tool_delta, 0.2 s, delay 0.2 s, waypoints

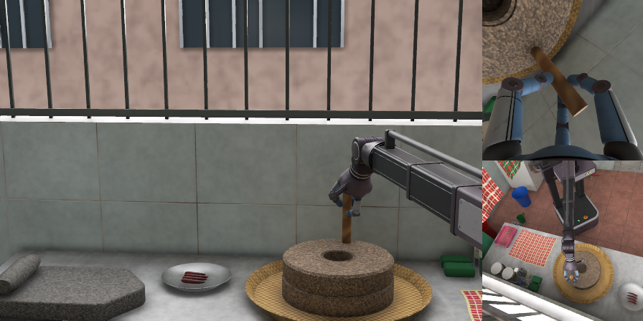R 287 609 2075, -13 77 62, -16 -63 76, 24, tips 0 -25 145, 14 9 146, -15 8 146. Camera 834, 0 22 97, 100 1 0

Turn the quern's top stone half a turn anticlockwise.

R553513508498529466485t500523490i473483479m532484476
